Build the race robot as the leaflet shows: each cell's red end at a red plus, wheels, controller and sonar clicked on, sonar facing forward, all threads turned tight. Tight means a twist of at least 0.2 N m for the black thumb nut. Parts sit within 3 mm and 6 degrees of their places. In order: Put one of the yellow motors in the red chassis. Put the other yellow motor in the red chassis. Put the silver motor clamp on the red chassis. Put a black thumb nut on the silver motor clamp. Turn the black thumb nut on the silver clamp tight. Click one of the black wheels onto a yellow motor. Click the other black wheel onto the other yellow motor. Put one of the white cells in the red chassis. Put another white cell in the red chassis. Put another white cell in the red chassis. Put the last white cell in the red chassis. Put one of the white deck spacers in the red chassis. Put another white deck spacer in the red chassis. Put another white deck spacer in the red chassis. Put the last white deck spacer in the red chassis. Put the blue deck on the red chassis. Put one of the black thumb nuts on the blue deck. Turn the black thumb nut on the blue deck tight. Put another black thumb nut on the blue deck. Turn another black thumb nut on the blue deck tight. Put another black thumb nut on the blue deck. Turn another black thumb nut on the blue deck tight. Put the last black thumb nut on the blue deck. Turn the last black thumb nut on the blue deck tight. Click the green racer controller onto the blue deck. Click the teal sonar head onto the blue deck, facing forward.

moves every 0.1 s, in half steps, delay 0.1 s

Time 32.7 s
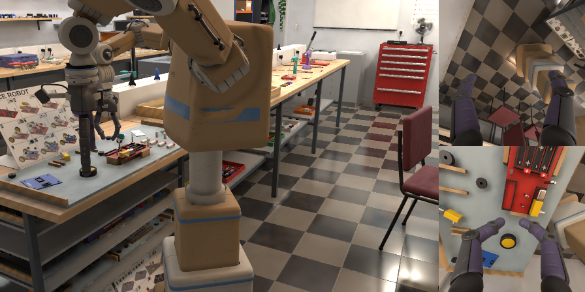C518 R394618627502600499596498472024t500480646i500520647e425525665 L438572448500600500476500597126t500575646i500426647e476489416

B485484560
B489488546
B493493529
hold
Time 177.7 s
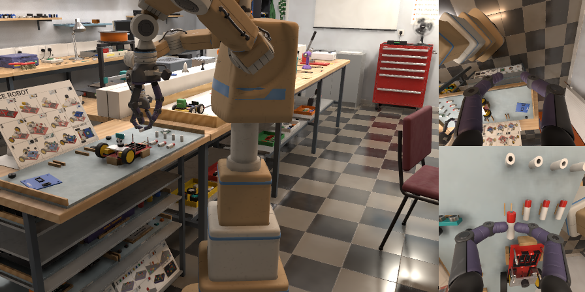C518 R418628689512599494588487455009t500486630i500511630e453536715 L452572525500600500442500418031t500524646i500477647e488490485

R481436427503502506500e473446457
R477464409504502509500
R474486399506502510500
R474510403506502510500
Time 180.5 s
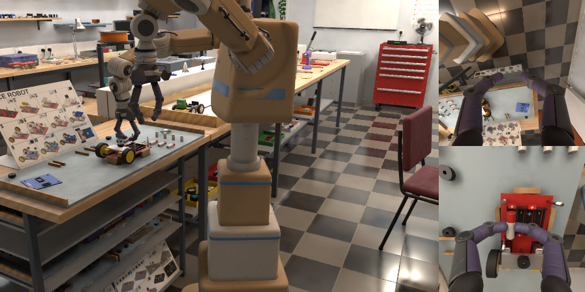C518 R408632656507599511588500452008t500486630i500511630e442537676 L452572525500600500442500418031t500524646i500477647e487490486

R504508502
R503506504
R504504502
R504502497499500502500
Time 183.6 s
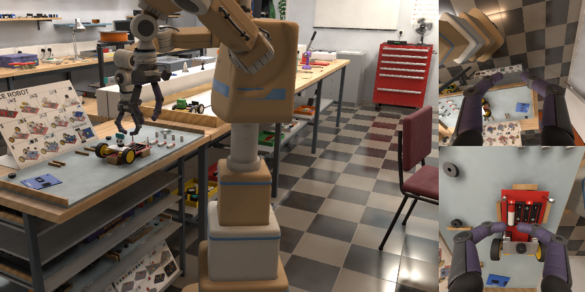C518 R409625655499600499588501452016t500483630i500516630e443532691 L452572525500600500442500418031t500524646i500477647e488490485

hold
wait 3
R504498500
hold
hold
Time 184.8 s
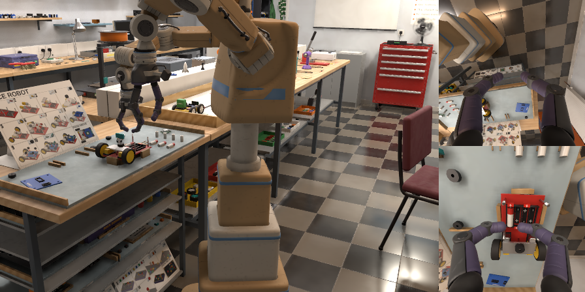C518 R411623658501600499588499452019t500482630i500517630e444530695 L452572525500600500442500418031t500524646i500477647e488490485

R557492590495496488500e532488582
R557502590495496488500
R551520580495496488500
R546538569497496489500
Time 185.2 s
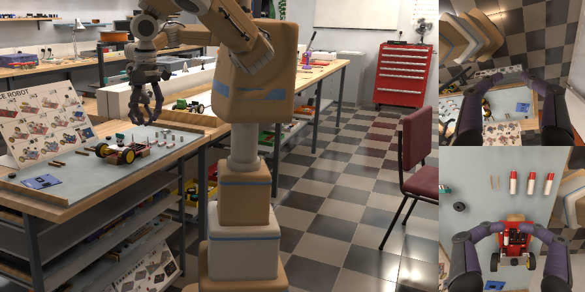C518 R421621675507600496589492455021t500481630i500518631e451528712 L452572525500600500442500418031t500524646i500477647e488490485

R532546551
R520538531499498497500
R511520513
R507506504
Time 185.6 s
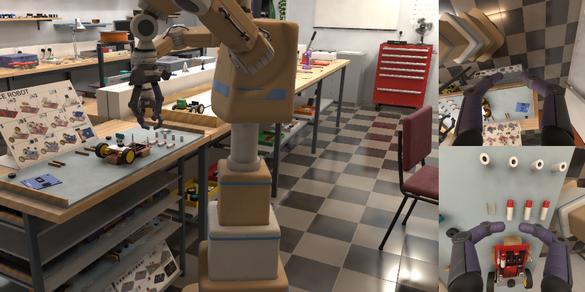C518 R428629686512599494589486457021t500481630i500518631e456532719 L452572525500600500442500418031t500524646i500477647e488490485

hold
hold
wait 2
R501496498
R499496497
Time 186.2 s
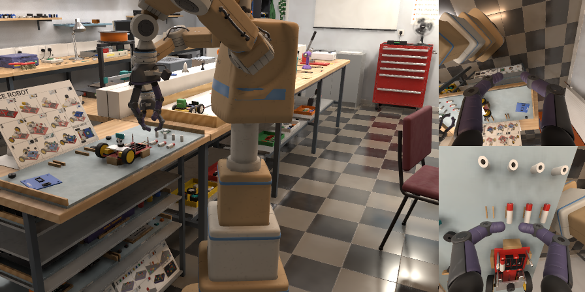C518 R428631687512599494589486457021t500481630i500518631e456533719 L452572525500600500442500418031t500524646i500477647e488490485

hold
hold
hold
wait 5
R507520499500502500500
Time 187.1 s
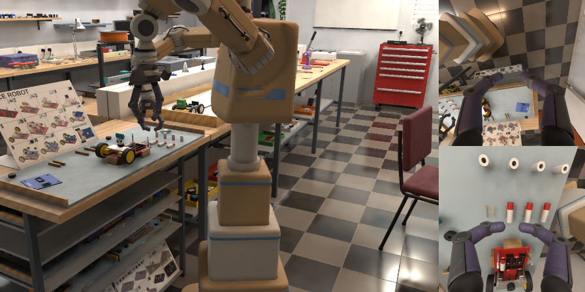C518 R428630686512599494589486457021t500481630i500518631e456533719 L452572525500600500442500418031t500524646i500477647e488490485

R509542500
R509552500500504500500
R505544498
R504538500
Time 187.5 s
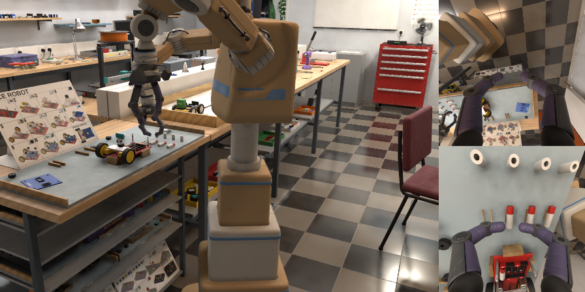C518 R429637686513599494588486456021t500481630i500518631e455537718 L452572525500600500442500418031t500524646i500477647e488490485

R503528499500500500500
R503516499
R503504499
hold
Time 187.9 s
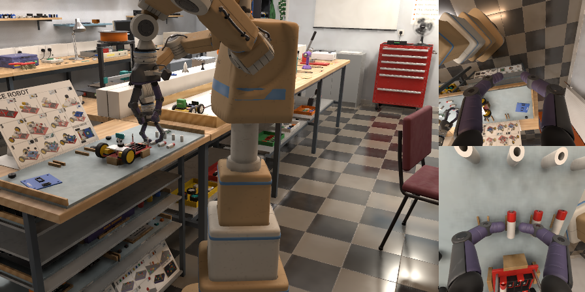C518 R429644686513599493588485455021t500481630i500518631e455541716 L452572525500600500442500418031t500524646i500477647e488490485

hold
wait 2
Rt500506500i500495500
hold
Ri500495500
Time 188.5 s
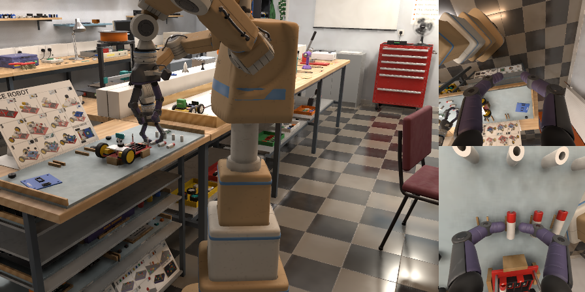C518 R429644686513599493588486455019t500482630i500518631e455541716 L452572525500600500442500418031t500524646i500477647e488490485

Rt500499499i500495500
Ri500495500
Ri500495500
Rt500501500i500499500
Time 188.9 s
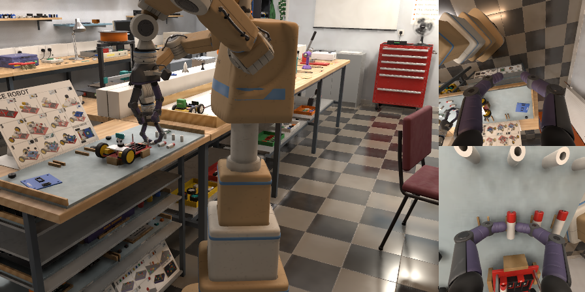C518 R429644686513599493588486455012t500483630i500512631e455541716 L452572525500600500442500418031t500524646i500477647e488490485

Rt500504499i500498498
Rt500506497i500495496
R502498501t500506497i500493496
R503484499i500494497
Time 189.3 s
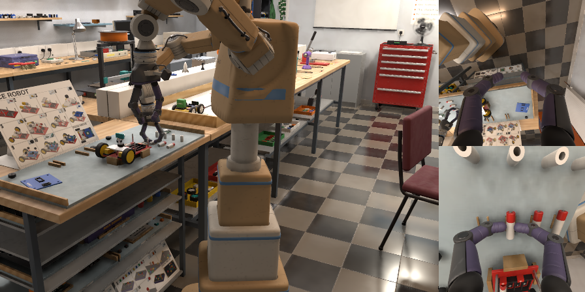C518 R429644686513599493588486455010t500483630i500510630e455541716 L452572525500600500442500418031t500524646i500477647e488490485

R503462499t500507497i500493497
R500440496499490502500i500493497
R495424488500474504500i500492496
R490426477498454508500e488450492
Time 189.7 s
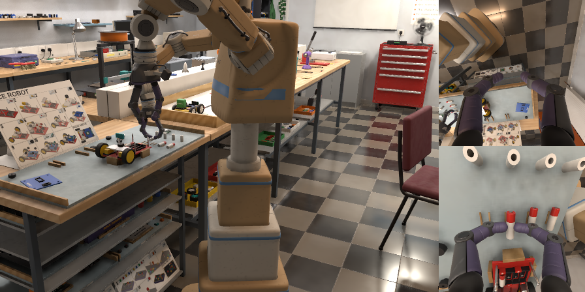C518 R429638686512599494589486457009t500485630i500510630e456538718 L452572525500600500442500418031t500524646i500477647e488490485

R485434468497436510500e482454482
R484452465497426510500e482464475
R487472469499422511500e482474473
R491488475500424509500
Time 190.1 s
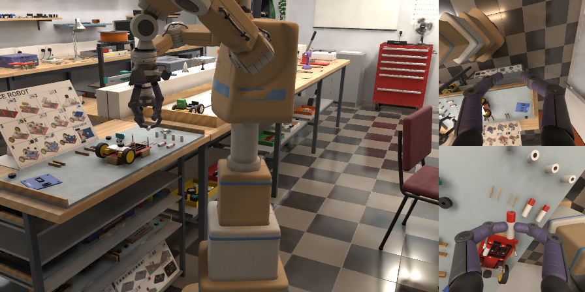C518 R426625680508600496600492497009t500486630i500510630e454528716 L452572525500600500442500418031t500524646i500477647e488490486

R491492478500424509500
R490494477502422510500
R489496474503422511500
R489498474504422509500
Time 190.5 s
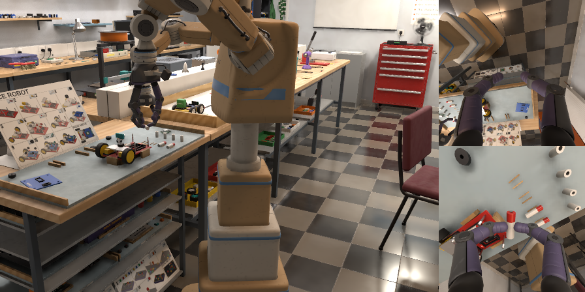C518 R423624675502600499587498549008t500486630i500510630e451525712 L452572525500600500442500418031t500524646i500477647e488490486

R489498474505422507500
R489498474505422507500
R489496474507424508500e486484466
R491496475510424507500e487492469
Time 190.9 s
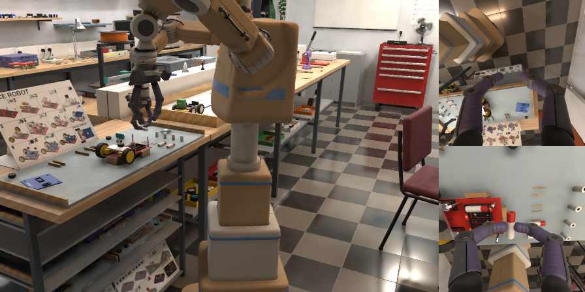C518 R420624670496600503548500588008t500486630i500510630e448524705 L452572525500600500442500418031t500524646i500477647e488490485

R491498475511424506500e488500467
R491500475512424504500e488504467
R489496474512424504500e489496465
R489496474513424505500e490502468
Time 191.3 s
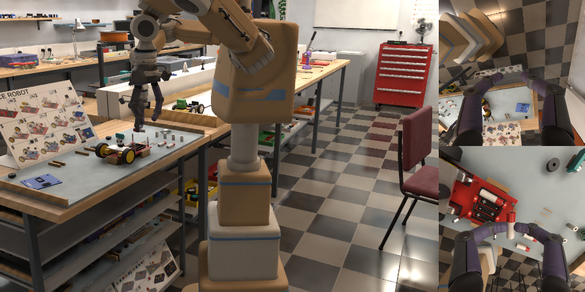C518 R418624665490599506495493600008t500486630i500510630e446522699 L452572525500600500442500418031t500524646i500477647e488490485

R490502477514422503500e491506466
R489504474517422502500e491502461
R488508471517426502500
R488510471517430502500
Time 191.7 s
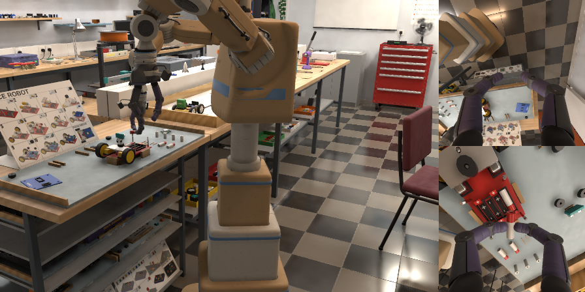C518 R415624659484598509444483581008t500486630i500510630e444522692 L452572525500600500442500418031t500524646i500477647e488490485

R489514474515438501500
R490510479511456501500
R497504492504478500500
hold
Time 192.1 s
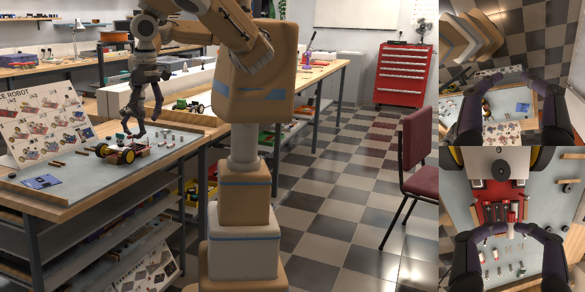C518 R412627654479597512416476549008t500486630i500510630e442523683 L452572525500600500442500418031t500524646i500477647e488490485

hold
hold
R502498501
hold
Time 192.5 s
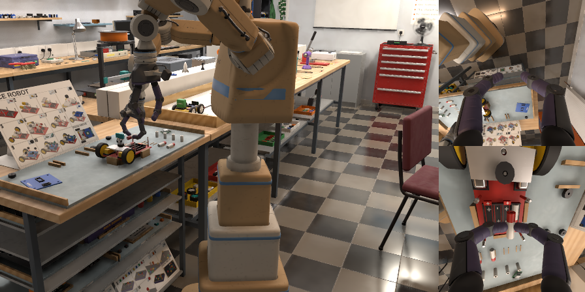C518 R412627653479597511415476546008t500486630i500510630e442523683 L452572525500600500442500418031t500524646i500477647e488490485

hold
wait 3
R503514504487500507500
R503528506475500514500
R504530509477500513500
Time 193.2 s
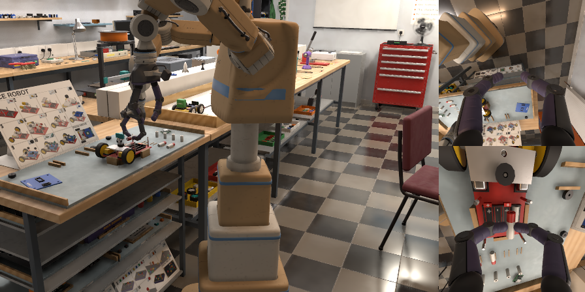C518 R411629653476597506416476548008t500486630i500510630e442524685 L452572525500600500442500418031t500524646i500477647e488490485

R504520509485500508500
R504512502
R502510501496500503500
R502506501
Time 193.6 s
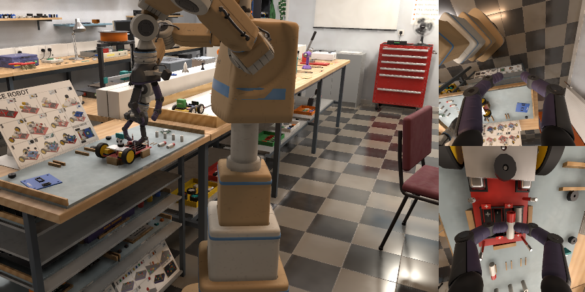C518 R412634654471596497417476550008t500485630i500510630e444528693 L452572525500600500442500418031t500524646i500477647e488490485

R504504505
R505500503503500499500
R504500505506500497500
R504502502514500491500
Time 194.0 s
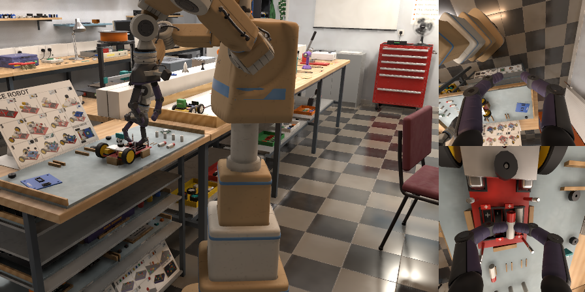C518 R412635654471596498417476550008t500486630i500510630e444529693 L452572525500600500442500418031t500524646i500477647e488490485

R502504501519500490500
R501506498519500490500
R501504498515500492500
hold
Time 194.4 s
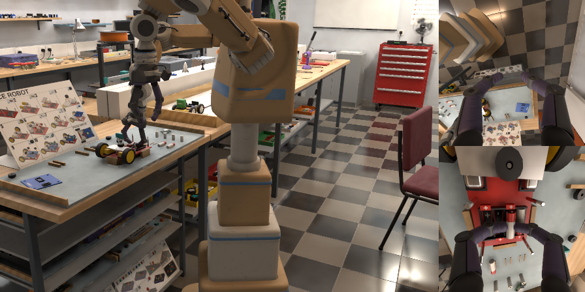C518 R412636654478597510415476547008t500486630i500511630e442530685 L452572525500600500442500418031t500524646i500477647e488490485

hold
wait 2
Rt500502499i500495497
Rt500501500i500499500
Rt500498500i500502500
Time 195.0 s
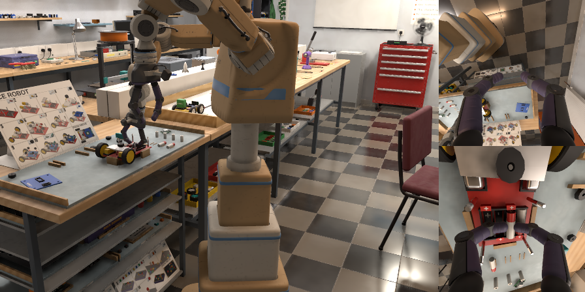C518 R412636654479597512415476546009t500486630i500511631e442530681 L452572525500600500442500418031t500524646i500477647e487490486

Rt500496500i500504500
hold
hold
Rt500497501
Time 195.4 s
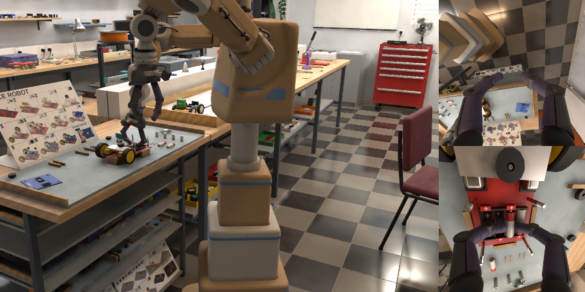C518 R412636654479597512415476546012t500484628i500512630e442530681 L452572525500600500442500418031t500524646i500477647e487490485

Ri500502501
R502494501t500497502i500502501
R502480501t500497502
R501464503t500497502
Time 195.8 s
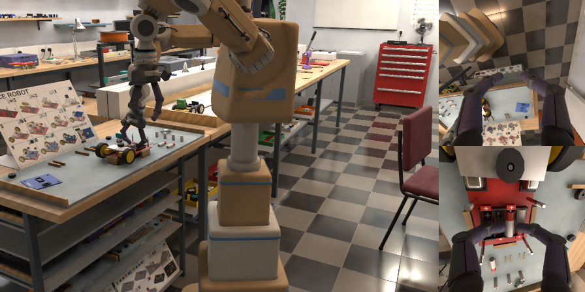C518 R412636654479597512415476546016t500482629i500514630e442530681 L452572525500600500442500418031t500524646i500477647e488490485

R503450504t500502500i500502500
R504446502i500501500
R502452501
R502468501
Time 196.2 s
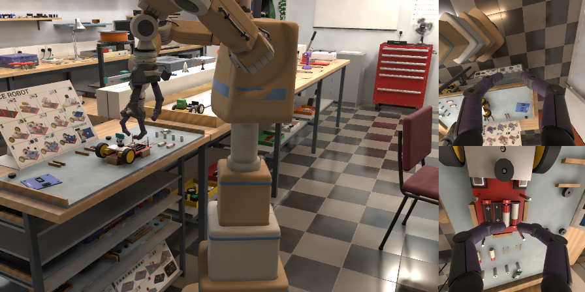C518 R412626654478597512415476546017t500483630i500516631e442523684 L452572525500600500442500418031t500524646i500477647e488490485

R502484501
hold
hold
hold
hold
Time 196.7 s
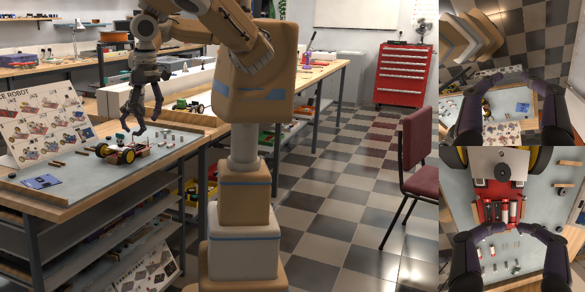C518 R412624654479597512415476546016t500483630i500516631e443521684 L452572525500600500442500418031t500524646i500477647e488490485

R503496504
R503498504
R503498504
hold
R503498504
hold
R503498504500504500500t500498500i500503500
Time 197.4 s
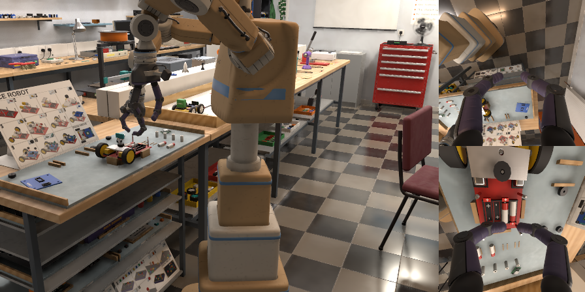C518 R412624654479597512415476546016t500483630i500516631e443521684 L452572525500600500442500418031t500524646i500477647e488490485

R509498509494524499500
R517500515488546501500
R522502523484562501500
R524504524482570500500
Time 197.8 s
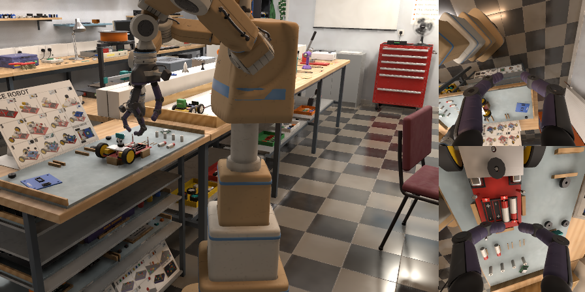C518 R413624656481597511424478561021t500481630i500518631e443521687 L452572525500600500442500418031t500524646i500477647e488490485

R523504525483574498500
R523504525485574499500
R526504524486574497500
R524504524486574497500
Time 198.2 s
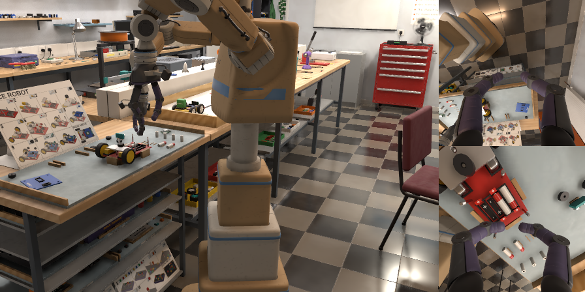C518 R418625661486599508464487592021t500481630i500519631e444525695 L452572525500600500442500418031t500524646i500477647e488490485

R524504524488574496500
R525504526488576496500
R524504524491574495500
R525504526492576494500e511510526 Le496500503
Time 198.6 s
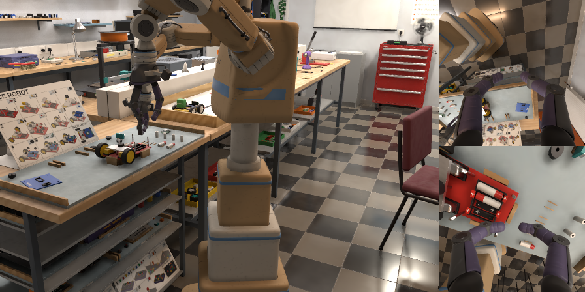C518 R422626665492600505515497599021t500481630i500519631e447528703 L452572525500600500442500418031t500524646i500477647e488490485

R524502524492576494500
R524502524492576494500
R524504524495576493500
R524504524496576491500
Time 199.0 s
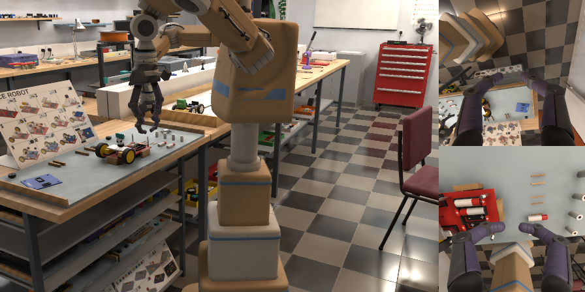C518 R427627670498600502563500577021t500481630i500519631e450530710 L452572525500600500442500418031t500524646i500477647e488490485

R524504524497576492500
R524504524497574492500
R526504524498576490500
R524504524499574488500
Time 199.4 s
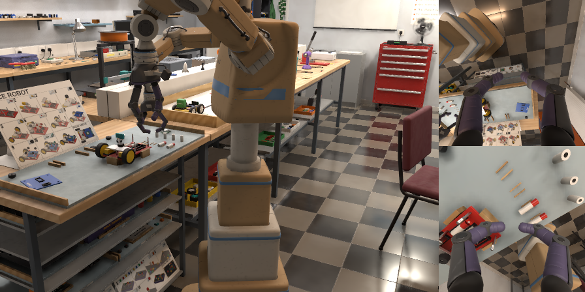C518 R431629675504600499594497533021t500481630i500519631e453534716 L452572525500600500442500418031t500524646i500477647e488490485

R524504524501576489500e513508518
R524504524503576490500e513502518
R521502520503566490500e512506515
R519500516503554490500
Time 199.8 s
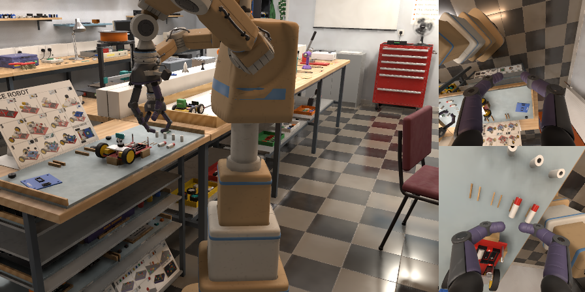C518 R436630679509599495598490481021t500481630i500519631e457535721 L452572525500600500442500418031t500524646i500477647e488490485

R511500510501534494500
R504500505501512498500
hold
R503496499
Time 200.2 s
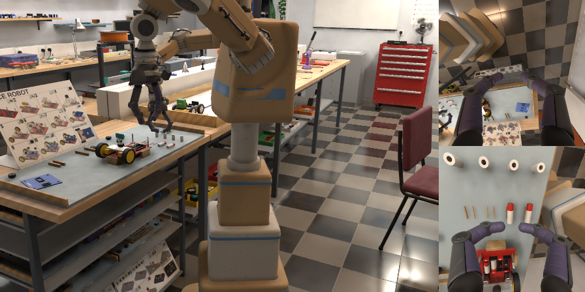C518 R438631682512599494589486456021t500481630i500519631e459536723 L452572525500600500442500418031t500524646i500477647e487490485

hold
hold
hold
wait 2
R504520497
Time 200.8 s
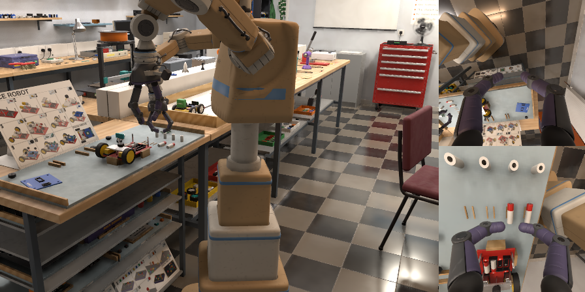C518 R438631682512599494589486457021t500481630i500519631e459536723 L452572525500600500442500418031t500524646i500477647e487490486

R506542497500502500500
R508552497
R505542498
R505536498
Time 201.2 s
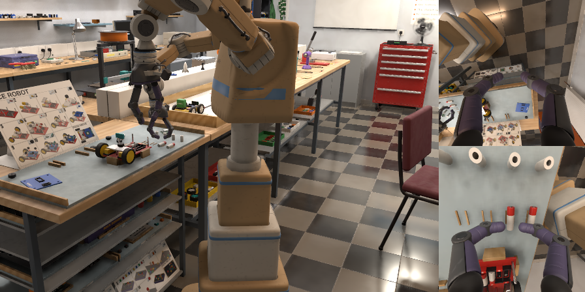C518 R439639681513599494589486456021t500481630i500519631e458540721 L452572525500600500442500418031t500524646i500477647e487490485

R503530499
R502516501
hold
R503498499
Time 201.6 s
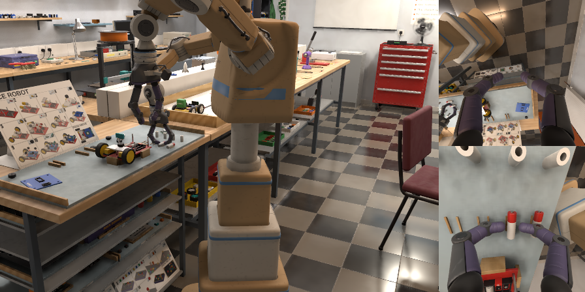C518 R439644681513599494589486456021t500481630i500519631e458544720 L452572525500600500442500418031t500524646i500477647e487490485

hold
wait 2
R501496498
hold
hold
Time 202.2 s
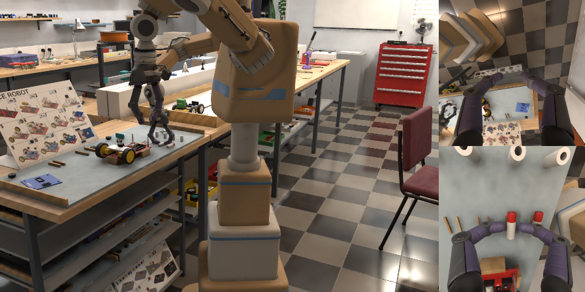C518 R439644681512599494589486456021t500481630i500519631e458544720 L452572525500600500442500418031t500524646i500477647e487490485

hold
Rt500506500i500495500
hold
Ri500495500
Rt500501500i500495500
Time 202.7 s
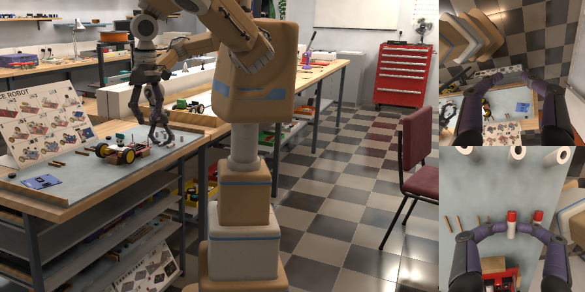C518 R439644681512599494589486456013t500486630i500515631e458544720 L452572525500600500442500418031t500524646i500477647e487490486

Rt500498500i500495500
Ri500495500
Rt500501499i500498499
Rt500504498i500497497
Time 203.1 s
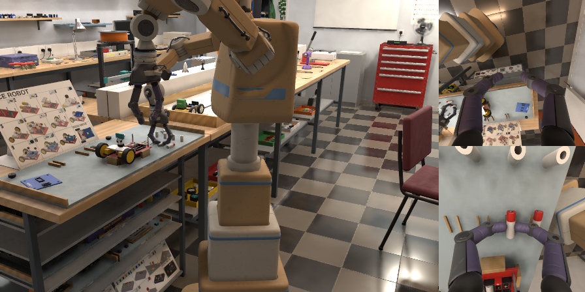C518 R439644681512599494589486456010t500484630i500511631e458544720 L452572525500600500442500418031t500524646i500477647e487490485

Rt500506497i500495496
hold
R503486499t500505498i500493497
R503462499
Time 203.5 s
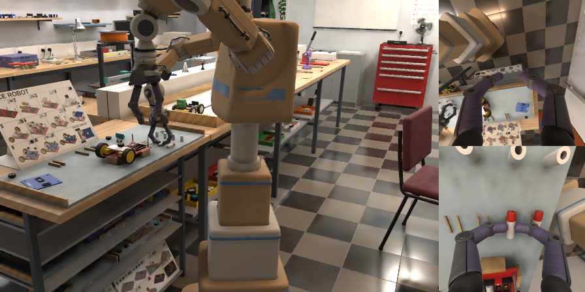C518 R439644681512599494589486456009t500486629i500511630e458544720 L452572525500600500442500418031t500524646i500477647e487490486

R500440496t500506498
R494426490501502503500t500506497i500492496
R482424473503502506500
R468430454509502514500e467452463
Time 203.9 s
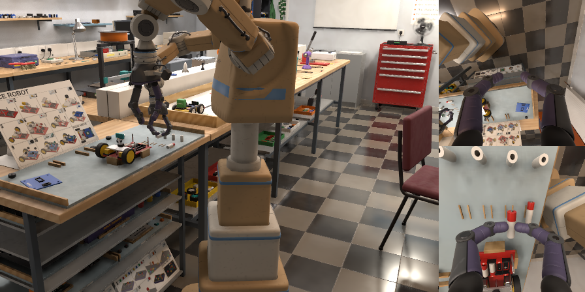C518 R438632679511599494589488455008t500487630i500511631e458539722 L452572525500600500442500418031t500524646i500477647e487490486

R452448432512502520500e448452430
R440472420515502528500
R439494414517502529500e447488394
R440502415516502531500e453488381
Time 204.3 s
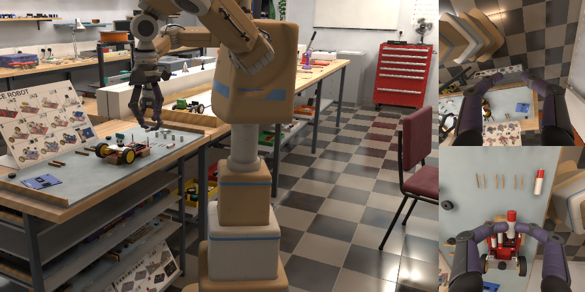C518 R427624666495600503588506454008t500487630i500511631e450531710 L452572525500600500442500418031t500524646i500477647e488491486

R449510429513502527500
R462518447508500520500
R479518471503500511500
R492508489502500505500
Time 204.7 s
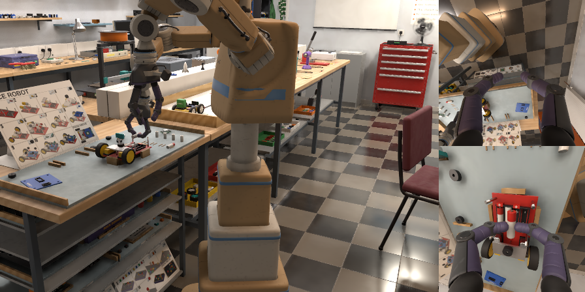C518 R417627652480597511586523454008t500487630i500511631e443531690 L452572525500600500442500418031t500524646i500477647e488490486

hold
hold
hold
hold
R503498504
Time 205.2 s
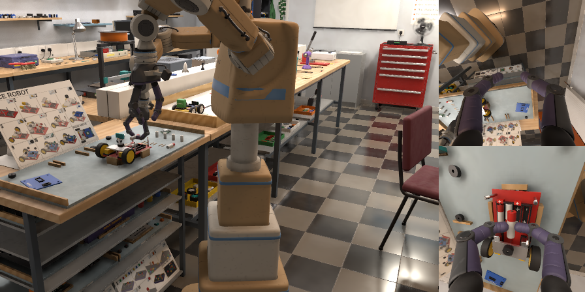C518 R416627652479597511585524454008t500487630i500511631e443532687 L452572525500600500442500418031t500524646i500477647e488490485

R502500505
hold
hold
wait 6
R504514497513500493500
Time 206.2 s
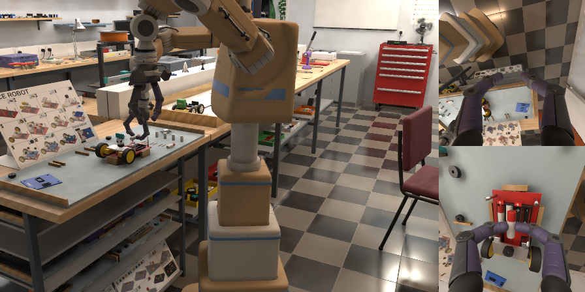C518 R416628652479597511585524454008t500487630i500511631e443532688 L452572525500600500442500418031t500524646i500477647e488490485

R504528493525500486500
R505528491524500488500
R505516496514502494500
R504510500
